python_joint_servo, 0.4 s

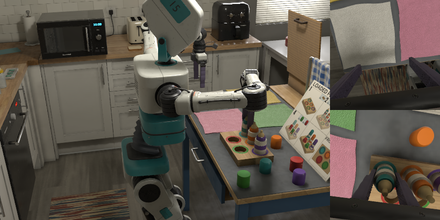R joints 98 26 -97 102 -83 85 -105, 431 -75 926, 0 0 -100, 1 -100 0, 49. L joints -1 109 16 128 114 -89 41, 310 349 1020, 0 0 -100, 0 -100 0, 128. Torso joints 345. Base. Camera -201 -1597 1776, 14 90 -42, 98 -17 -3
right.servo_j([1.718, 0.453, -1.699, 1.775, -1.451, 1.481, -1.840])
right.gripper.move(0.049)
left.servo_j([-0.018, 1.906, 0.274, 2.240, 1.988, -1.553, 0.716])
left.gripper.move(0.128)
torso.move(0.345)
base.move(0.000, 0.000, 0.000)

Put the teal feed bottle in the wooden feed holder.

right.gripper.move(0.066)
